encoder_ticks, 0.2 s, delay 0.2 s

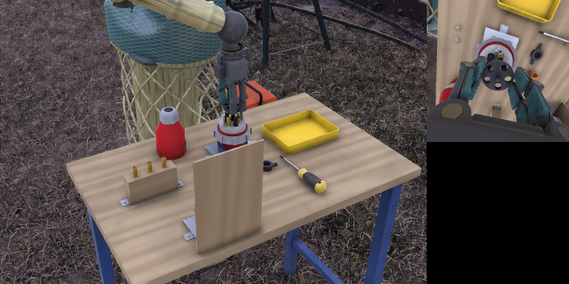R joints 127 42 46 122 -74 -62 -21, 620 -173 174, 0 1 -100, 100 -7 -1, 52. Torso joints 728. Base. Camera 1723 -943 913, -71 45 -54, 55 84 -2
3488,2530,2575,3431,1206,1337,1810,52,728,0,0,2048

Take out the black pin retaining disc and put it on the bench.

3455,2565,2555,3330,1205,1326,1687,47,728,0,0,2048
